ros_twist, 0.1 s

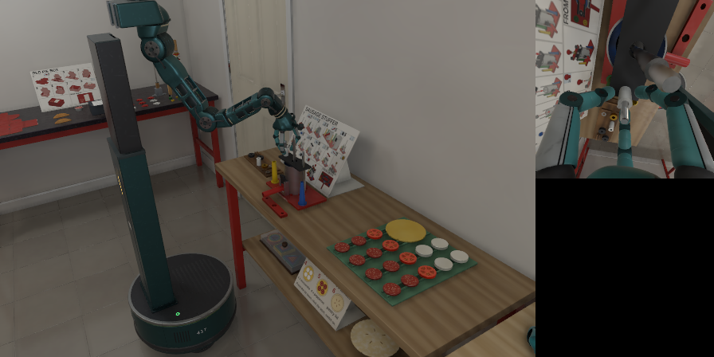R 477 -284 183, 1 0 -100, -97 25 -1, 36, tips 0 -26 152, 23 13 152, -23 13 153. Base. Camera -345 -1714 906, 40 79 -46, 88 -48 -5

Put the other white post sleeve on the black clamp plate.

twist: {linear: {x: 0.000, y: 0.009, z: 0.048}, angular: {x: 0.00, y: 0.00, z: 0.00}}
gripper: {position: 0.036}
thumb: {thumb_x: 0.000, thumb_y: 0.000, thumb_z: 0.000}
index: {index_x: 0.000, index_y: 0.000, index_z: 0.000}
middle: {middle_x: 0.000, middle_y: 0.000, middle_z: 0.000}
cmd_vel: {linear: {x: 0.000, y: 0.000}, angular: {z: 0.00}}
